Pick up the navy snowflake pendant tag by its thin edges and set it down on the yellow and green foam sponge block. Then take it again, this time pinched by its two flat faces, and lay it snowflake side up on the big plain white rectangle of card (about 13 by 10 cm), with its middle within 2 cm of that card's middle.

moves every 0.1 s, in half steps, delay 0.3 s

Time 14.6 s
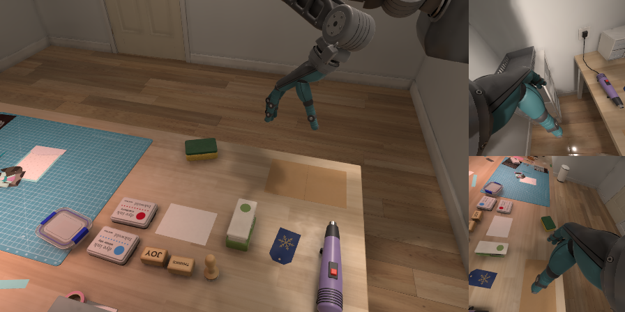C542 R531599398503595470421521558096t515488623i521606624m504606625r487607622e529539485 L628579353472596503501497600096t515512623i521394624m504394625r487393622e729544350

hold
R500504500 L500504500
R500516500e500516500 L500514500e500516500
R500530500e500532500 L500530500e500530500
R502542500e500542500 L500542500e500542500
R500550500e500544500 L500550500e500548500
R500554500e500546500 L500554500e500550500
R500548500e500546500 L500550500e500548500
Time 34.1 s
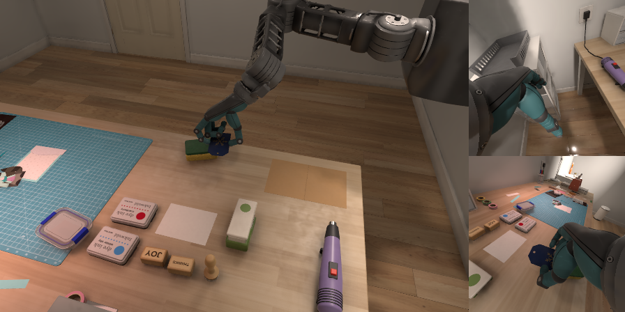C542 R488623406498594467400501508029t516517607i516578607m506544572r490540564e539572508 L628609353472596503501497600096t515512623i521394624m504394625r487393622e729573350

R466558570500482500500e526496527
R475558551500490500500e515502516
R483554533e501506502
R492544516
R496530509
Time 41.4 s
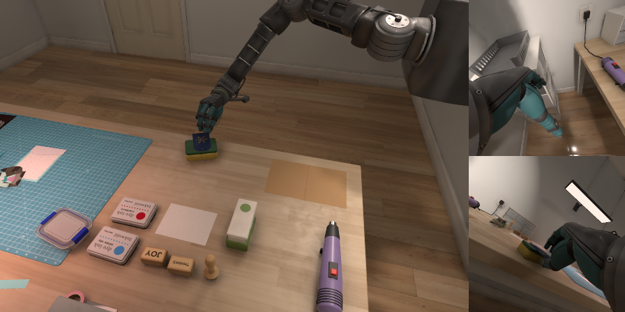C542 R477644448472565429476424440024t515537624i521579625m504575622r490540566e550569522 L628609353472596503501497600096t515512623i521394624m504394625r487393622e729573350

R494504484m500501501
R495502488m500501501
Rm500501501
R499496498m500501501
R500490500m500501501
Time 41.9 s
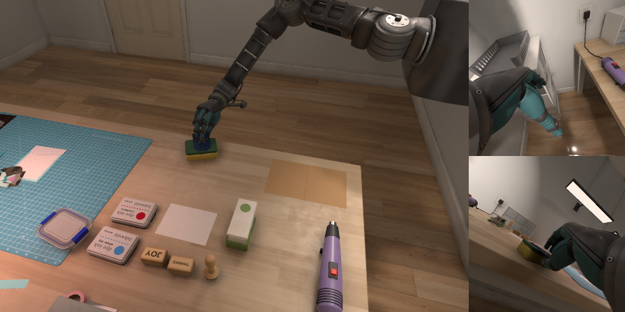C542 R475646443472564428477423441026t515537624i521579625m504577623r490540566e547571519 L628609353472596503501497600096t515512623i521394624m504394625r487393622e729573350

R500482500498500500500m500501501
R500474500496500501500m500501501
R500470498
R500468498498500501500
R499470498496500501500
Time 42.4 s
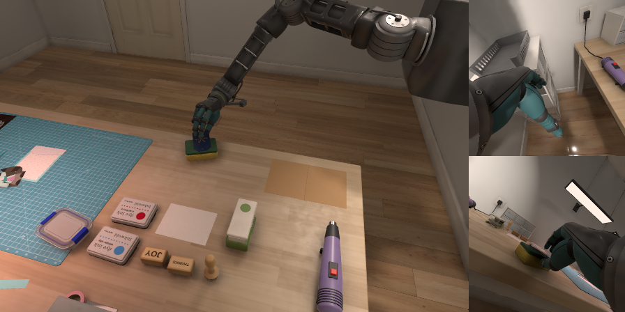C542 R475643442472563428477422441026t515537624i521579625m504579625r490540566e548570519 L628609353472596503501497600096t515512623i521394624m504394625r487393622e729573350

R497476495496500501500e508500508
R499484496498500501500
R500490498
R500496500
hold
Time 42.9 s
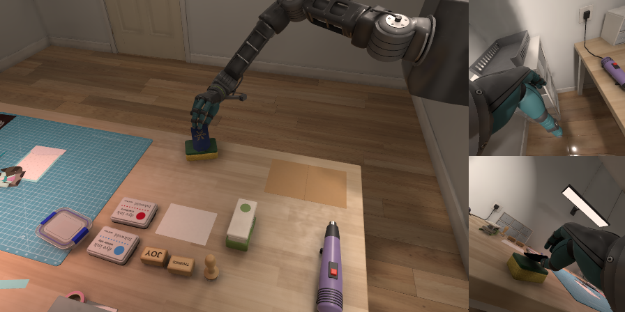C542 R474635441471561426477420444027t515537624i521579625m504579625r490540566e550568521 L628609353472596503501497600096t515512623i521394624m504394625r487393622e729573350

hold
R500500500
Ri500496500m500496500
Ri502497501m499497501
Ri502494499m499494499
Ri501494499m500494499
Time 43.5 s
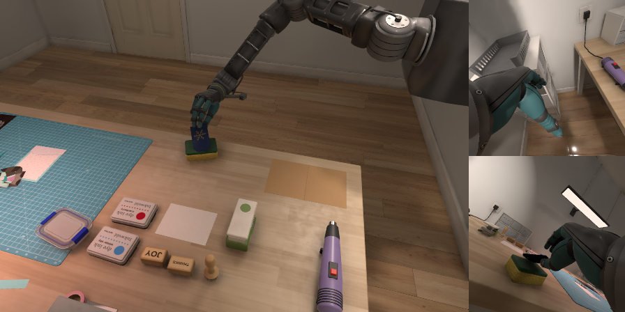C542 R474634441471560426478420444027t515537624i521579625m504579625r490540566e551568522 L628609353472596503501497600096t515512623i521394624m504394625r487393622e729573350

Ri500494499m500494498
Ri500496500m500494498
Ri500496500m500494498
Ri500495499m501494498
Ri500495499m501495498
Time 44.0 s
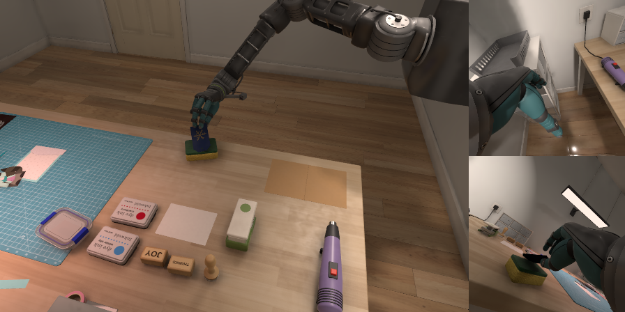C542 R474634441471560426478420444019t515537624i522571625m503571625r490540566e551568522 L628609353472596503501497600096t515512623i521394624m504394625r487393622e729573350

Rt500499500i500495499m500495498
Ri500496499m500495498
Ri499496499m500496498
Ri499496499m500496499
Rm500496499
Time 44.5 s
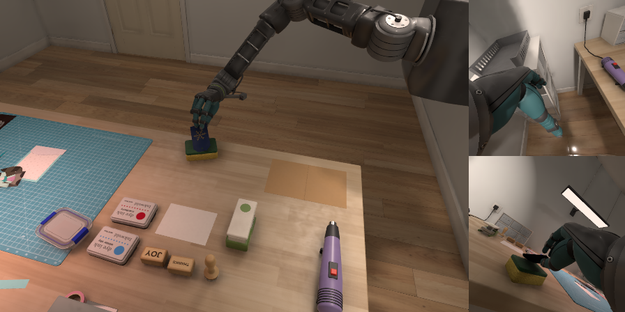C542 R474634441471560426478420444011t515537624i522564624m504562621r490540566e551568522 L628609353472596503501497600096t515512623i521394624m504394625r487393622e729573350

Ri500497500m500496499
Ri500497500m501496499
Ri500496499m501496499
R500498500i500496499m500496499
Ri500496499m500496498
